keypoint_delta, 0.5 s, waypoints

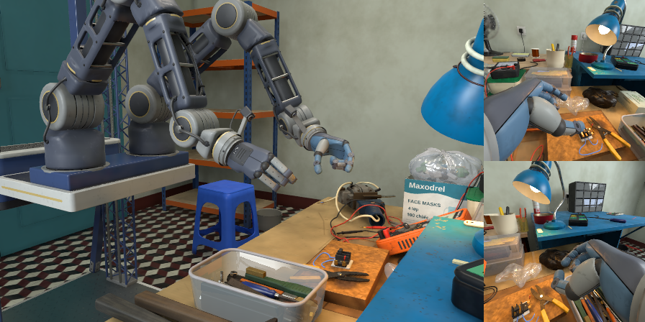R 88 157 683, 79 61 9, 22 -14 -96, 4, tips 15 27 90, 15 51 91, 5 37 62, -8 34 55. L 193 158 828, -21 57 -79, -93 12 34, 31, tips 13 -10 105, 13 -69 105, 5 -37 63, -8 -34 56. Camera 931, 0 17 99, 100 0 0

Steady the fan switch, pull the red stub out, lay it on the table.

R577586497493496530499500522t500499501i500502501m500500500r500500500 L524590439469487508475493496t500500500i500500500m500500500r500500499
